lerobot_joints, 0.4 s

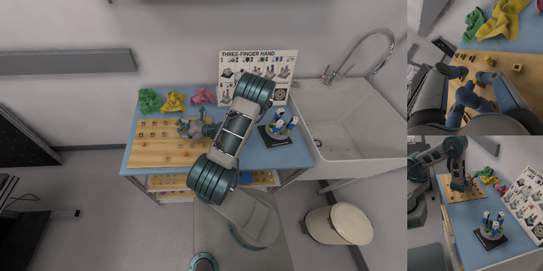R joints -53 85 52 135 -62 0 84, 511 261 47, 44 77 -47, -23 -40 -88, 0, tips 0 -33 158, 14 0 160, 0 -24 98, -13 0 159. Torso joints 592. Base. Head -2 57. Camera 10 161 731, 55 -2 -83, -3 -100 0
{"j1.pos": -52.5, "j2.pos": 85.0, "j3.pos": 51.6, "j4.pos": 134.5, "j5.pos": -62.1, "j6.pos": -0.4, "j7.pos": 83.5, "grip.pos": 0, "thumb_x.pos": 0.0, "thumb_y.pos": -32.7, "thumb_z.pos": 157.7, "index_x.pos": 14.3, "index_y.pos": 0.0, "index_z.pos": 159.9, "middle_x.pos": 0.0, "middle_y.pos": -23.6, "middle_z.pos": 98.4, "ring_x.pos": -13.5, "ring_y.pos": 0.0, "ring_z.pos": 159.4, "t1.pos": 592.1, "forward.pos": 0.0, "left.pos": 0.0, "turn_left.pos": 0.0, "pan.pos": -1.9, "tilt.pos": 56.6}

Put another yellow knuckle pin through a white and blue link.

{"j1.pos": -52.3, "j2.pos": 84.9, "j3.pos": 48.4, "j4.pos": 136.1, "j5.pos": -62.1, "j6.pos": 0.4, "j7.pos": 84.9, "grip.pos": 0, "thumb_x.pos": 0.0, "thumb_y.pos": -32.3, "thumb_z.pos": 157.9, "index_x.pos": 2.6, "index_y.pos": 0.0, "index_z.pos": 154.1, "middle_x.pos": 0.0, "middle_y.pos": -23.4, "middle_z.pos": 99.0, "ring_x.pos": -2.6, "ring_y.pos": 0.0, "ring_z.pos": 153.7, "t1.pos": 592.1, "forward.pos": 0.1, "left.pos": 0.0, "turn_left.pos": 0.0, "pan.pos": -2.0, "tilt.pos": 56.5}
